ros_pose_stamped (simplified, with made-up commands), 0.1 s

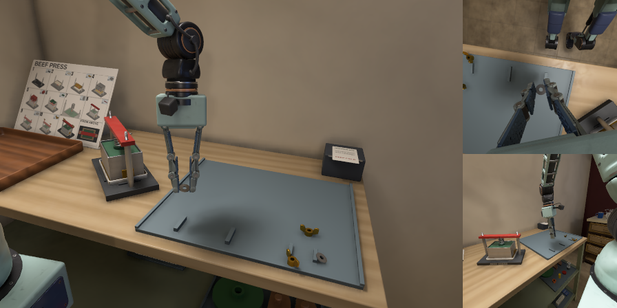R 362 -185 126, -16 -6 -99, -30 96 -1, 21. Base. Camera -173 -371 440, 90 15 -40, 18 -98 5
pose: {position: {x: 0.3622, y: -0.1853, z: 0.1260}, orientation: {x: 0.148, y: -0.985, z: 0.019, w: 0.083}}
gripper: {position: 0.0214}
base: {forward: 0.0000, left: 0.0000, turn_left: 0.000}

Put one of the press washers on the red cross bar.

pose: {position: {x: 0.3902, y: -0.1383, z: 0.1530}, orientation: {x: 0.258, y: -0.955, z: 0.037, w: 0.138}}
gripper: {position: 0.0176}
base: {forward: -0.0002, left: -0.0001, turn_left: 0.000}
